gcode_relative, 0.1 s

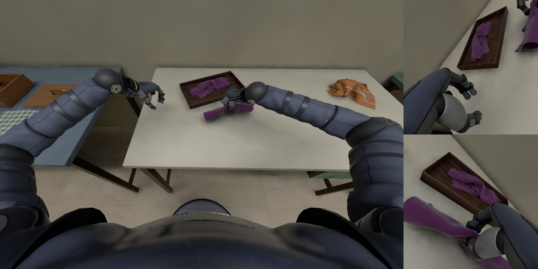R 594 -133 908, 8 3 -100, 95 31 9, 0, tips 16 44 122, 23 57 124, 6 56 124, -10 43 56, -22 42 51. L 566 201 963, 7 -4 -100, -87 49 -9, 29, tips 15 -25 124, 23 -69 125, 6 -69 125, -10 -41 66, -21 -39 60. Base. Head 0 57. Camera 120 0 1401, 54 0 -84, 0 -100 0

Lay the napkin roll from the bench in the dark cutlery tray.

T2 G91 G1 X0.0 Y0.0 Z0.0 A0.0 B0.0 C0.0 S29.3
M100 (base) 2.0 0.0 0.0
